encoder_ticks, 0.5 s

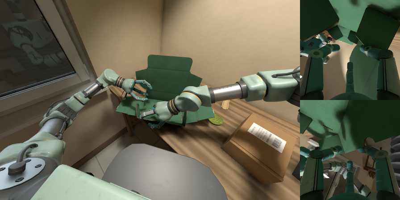R joints 105 17 -117 116 -89 22 82, 384 123 71, -8 71 -70, -100 -9 2, 48, tips 0 -32 146, 27 16 147, -28 16 146. L joints 50 49 -41 89 -78 81 53, 526 167 109, 7 -94 -34, 61 31 -73, 59, tips 0 37 147, 33 -19 147, -32 -18 147. Torso joints 256. Base. Camera 103 25 495, 68 20 -70, 29 -96 0
3242,2240,719,3366,1036,2294,2984,48,0,-32,146,27,16,147,-28,16,146,2613,2606,1587,3064,1156,2970,2653,59,0,37,147,33,-19,147,-32,-18,147,256,0,0,2048

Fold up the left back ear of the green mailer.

3216,2254,781,3297,1148,2383,2809,49,0,-32,146,28,17,147,-28,16,146,2608,2603,1584,3057,1156,2970,2655,65,0,47,148,32,-19,147,-32,-18,147,256,0,0,2048
